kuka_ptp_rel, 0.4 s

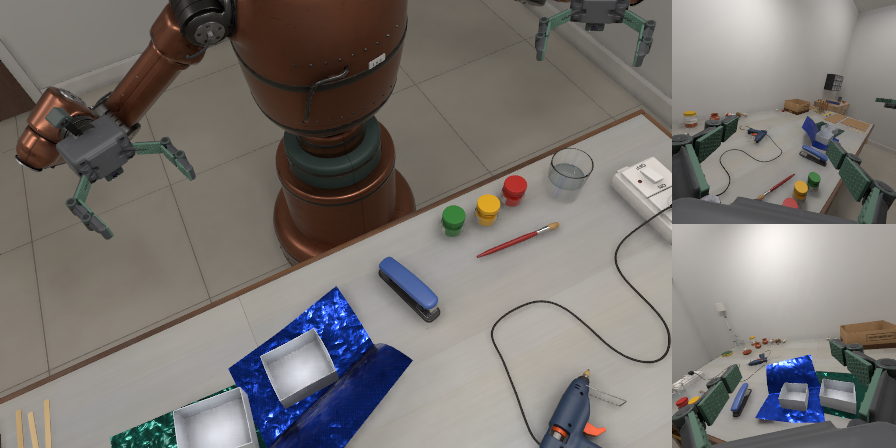R joints -10 45 53 123 -81 53 -30, 488 -451 340, 93 36 -7, 36 -93 6, 138. L joints 4 54 25 119 -68 48 -47, 545 294 323, 69 -72 -7, -72 -68 -13, 138. Torso joints 272. Camera 1038 -329 935, -54 15 -83, 42 90 -10

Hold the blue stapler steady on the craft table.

R: PTP_REL {A1 -0.14, A2 1.92, A3 -2.08, A4 1.17, A5 -3.46, A6 -1.19, A7 4.42}
R: GRIP(98.0)
L: PTP_REL {A1 0.20, A2 3.00, A3 -2.50, A4 2.26, A5 -4.27, A6 -3.74, A7 6.29}
L: GRIP(98.0)
